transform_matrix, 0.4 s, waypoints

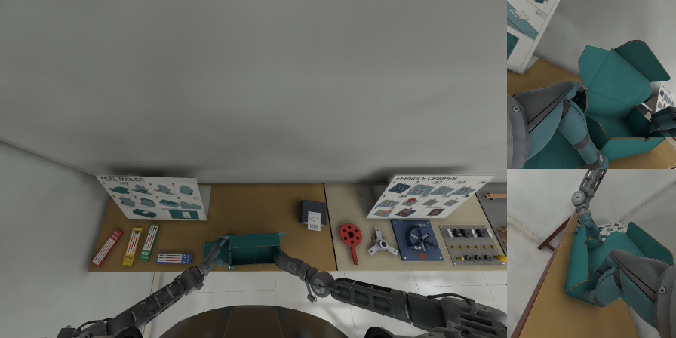R 127 -122 805, 35 15 -92, 23 94 24, 0, tips 15 36 123, 16 56 124, 7 45 63, -10 43 56. L 143 93 796, 6 -93 -37, -100 -3 -9, 96, tips 11 18 118, 20 -119 114, 3 -116 120, -12 -116 116. Base. Head 0 69. Camera 216 0 1696, 36 0 -93, 0 -100 0
right matrix: -0.908 0.226 0.352 0.127 0.293 0.944 0.151 -0.122 -0.298 0.240 -0.924 0.805; gripper: 0.000; thumb: 0.015 0.036 0.123; index: 0.016 0.056 0.124; middle: 0.007 0.045 0.063; ring: -0.010 0.043 0.056
left matrix: -0.071 -0.996 0.057 0.143 -0.373 -0.026 -0.927 0.093 0.925 -0.087 -0.370 0.796; gripper: 0.096; thumb: 0.011 0.018 0.118; index: 0.020 -0.119 0.114; middle: 0.003 -0.116 0.120; ring: -0.012 -0.116 0.116
base: 0.000 0.000 0.000
head: -0.001 1.199

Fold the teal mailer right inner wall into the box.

right matrix: -0.907 0.225 0.355 0.127 0.264 0.962 0.065 -0.120 -0.327 0.153 -0.933 0.797; thumb: 0.019 0.052 0.118; index: 0.018 0.043 0.119; middle: 0.007 0.044 0.063; ring: -0.011 0.042 0.057
left matrix: -0.075 -0.996 0.056 0.143 -0.374 -0.024 -0.927 0.092 0.924 -0.091 -0.371 0.796; thumb: 0.011 0.012 0.120; index: 0.022 -0.114 0.118; middle: 0.004 -0.114 0.120; ring: -0.012 -0.115 0.116
